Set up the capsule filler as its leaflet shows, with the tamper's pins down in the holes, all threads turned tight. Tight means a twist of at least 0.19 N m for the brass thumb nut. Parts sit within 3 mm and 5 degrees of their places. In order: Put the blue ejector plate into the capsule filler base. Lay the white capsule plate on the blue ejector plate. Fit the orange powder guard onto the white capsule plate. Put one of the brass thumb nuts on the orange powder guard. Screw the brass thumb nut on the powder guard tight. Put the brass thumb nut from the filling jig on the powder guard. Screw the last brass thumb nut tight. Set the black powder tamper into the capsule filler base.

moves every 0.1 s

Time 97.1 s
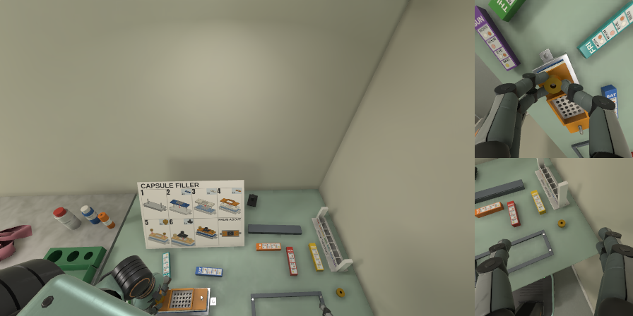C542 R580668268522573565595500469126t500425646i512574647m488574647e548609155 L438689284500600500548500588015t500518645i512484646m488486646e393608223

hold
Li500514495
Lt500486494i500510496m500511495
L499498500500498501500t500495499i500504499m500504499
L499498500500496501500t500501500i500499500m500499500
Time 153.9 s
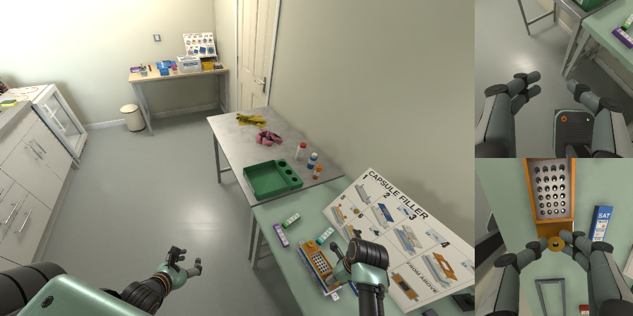C542 R587689297500600499594500534016t500484645i512516646m488517647e562637222 L462668307522573565595500468038t500528645i512472647m488473646e419608198

R500498499500491500500t500499500i500501500m500501500
R500495499500486500500t500498500i500502500m500503500
R501487498501490500500t500497499i500503499m500504499
R504480495502497499500t500494499i500506499m500506499
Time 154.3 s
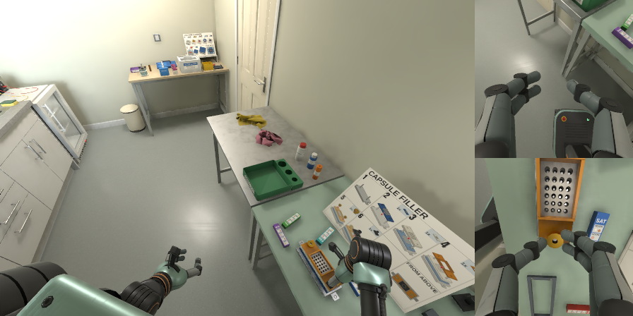C542 R587686296500600500589500546022t500480645i512519646m488521647e562637222 L462668307522573565595500468038t500528645i512472647m488473646e419608198

R514484485503503498500t500486500i500514500m500513500
R526492475504506497500t500485500i500514500m500513500
R537500468506508496500m500509500
R544504466507511496500t500495500i500505500
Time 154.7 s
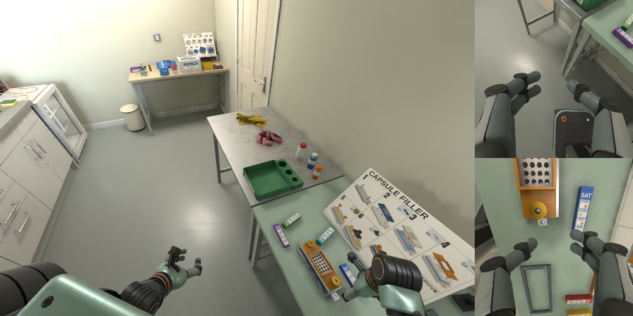C542 R599683286506600507592492537050t500466645i512532646m488533647e573636209 L462668307522573565595500468038t500528645i512472647m488473646e419608198

R547506468508513496500
R548506472509514495500
R550506476510515495500
R551505480510515495500
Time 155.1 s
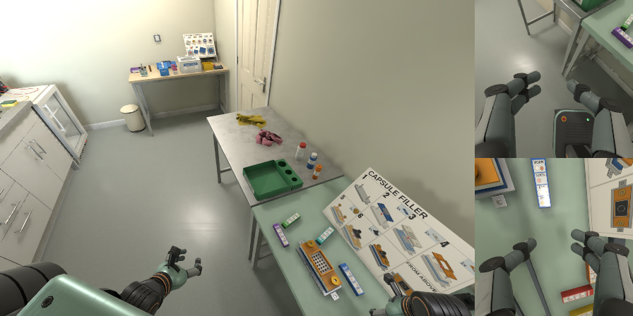C542 R619686276514597518597483516052t500465645i512533646m488534647e595624189 L462668307522573565595500468038t500528645i512472647m488473646e418608198

R551505483510516496500
R551505484510516497500
R551504486511516497500
R551504488511516498500
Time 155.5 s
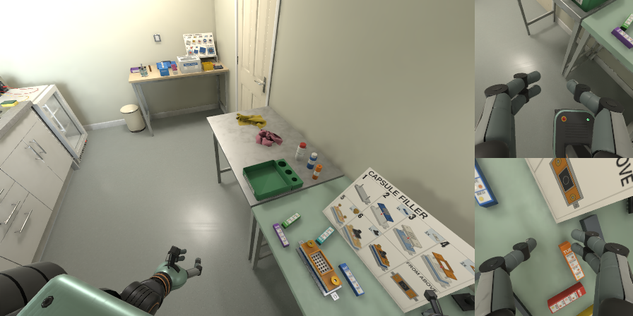C542 R641688270524593527597478491052t500465645i512533646m488534647e612608181 L462668307522573565595500468038t500528645i512472647m488473646e418608198

R550503491511516499500
R551503493512516499500
R553501495512515499500
R553500498512514500500
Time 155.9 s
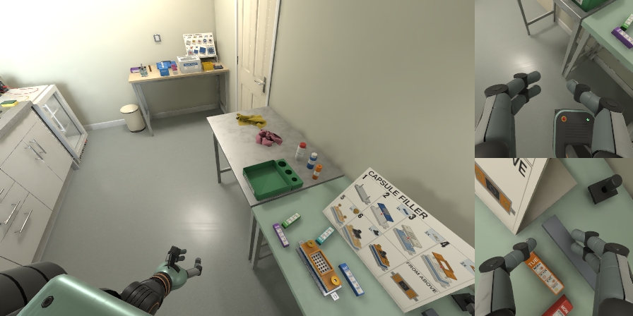C542 R663689267531588536592481467052t500465645i512533646m488534647e619600181 L462668307522573565595500468038t500528645i512472647m488473646e418608198

R553498503513514500500
R554496508513514501500
R551493515512513501500
R549491521511511501500
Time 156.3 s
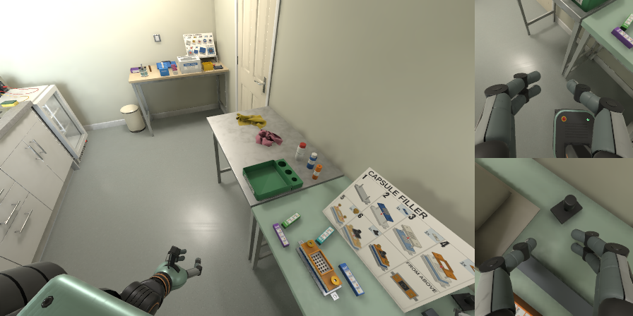C542 R685687272537581545584491447052t500465645i512533646m488534647e620602188 L462668307522573565595500468038t500528645i512472647m488473646e418608198

R545494525510510501500
R537497526509508501500
R526505522507505501500
R514510514504503500500
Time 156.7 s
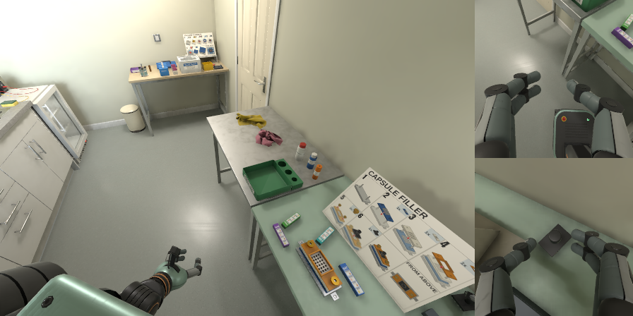C542 R699688281539577550579500439052t500465645i512533646m488534647e619610205 L462668307522573565595500468038t500528645i512472647m488473646e418608198

R504509506
hold
R499499499500500500500
R499498499
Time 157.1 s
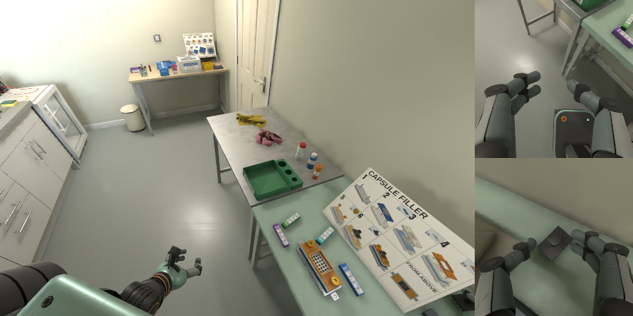C542 R700690282540577551578500438052t500465645i512533646m488534647e619611210 L462668307522573565595500468038t500528645i512472647m488473646e418608198

hold
hold
hold
R498498500
hold
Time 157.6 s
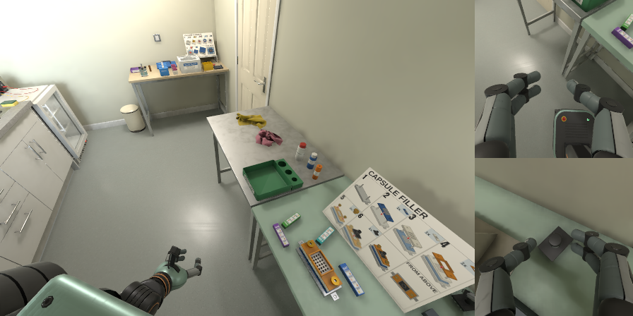C542 R700689282540577551578500438052t500465645i512533646m488534647e619611209 L462668307522573565595500468038t500528645i512472647m488473646e418608198

R498498500
hold
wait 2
R501508501t500505500i500496500m500495500
R504517502500501500500
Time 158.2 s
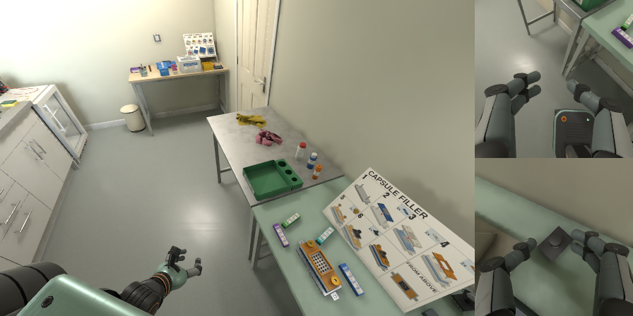C542 R700690283540577550578500438050t500466645i512533646m488533647e619612211 L462668307522573565595500468038t500528645i512472647m488473646e418608198

R504519504t500505500i500496500m500495500
R503514504t500505500i500496500m500495500
R501507503t500505500i500496500m500495500
Rt500505500i500496500m500495500
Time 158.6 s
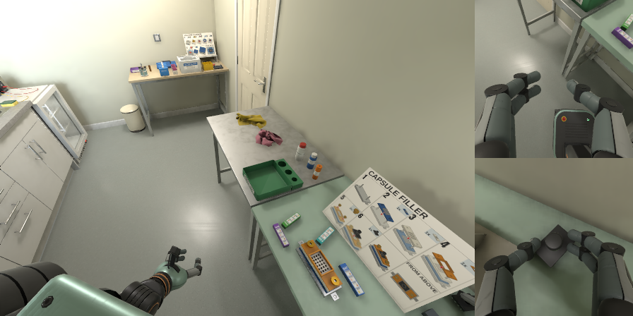C542 R701697284540577550578500437038t500472645i512528646m488527647e618612221 L462668307522573565595500468038t500528645i512472647m488473646e418608198

R499498499t500505500i500496500m500495500
Rt500505500i500496500m500495500
Rt500505500i500496500m500495500
Rt500505500i500496500m500495500
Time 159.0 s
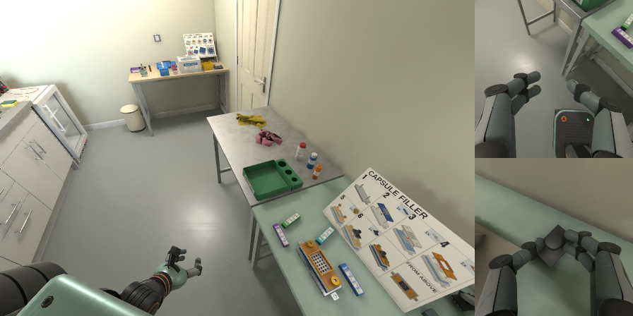C542 R702697284540577550578500437027t500478645i512523646m488521647e618612221 L462668307522573565595500468038t500528645i512472647m488473646e418608198

Rt500504500i500496500m500495500
Rt500505500i500496500m500495500
Rt500499500i500496500m500500499
Ri500496501
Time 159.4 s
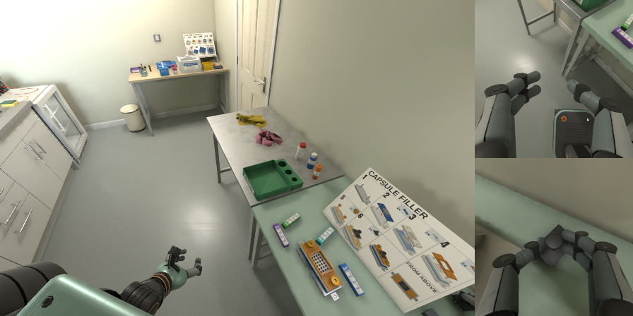C542 R702697284540577550578500437021t500481646i512519646m488519647e618612221 L462668307522573565595500468038t500528645i512472647m488473646e418608198

Rt500501499i500501500m500498499
Rt500508498i500498499m500494499
Rt500514495i500494497m500490497
Rt500515495i500491497m500489497
